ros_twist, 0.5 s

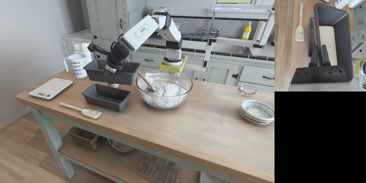R 663 -175 232, -28 -65 -71, -87 -14 47, 10. Camera 1194 214 542, -76 -35 -54, -40 91 -2

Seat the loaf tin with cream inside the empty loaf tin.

twist: {linear: {x: -0.001, y: -0.122, z: -0.130}, angular: {x: 0.00, y: 0.00, z: -0.28}}
gripper: {position: 0.000}
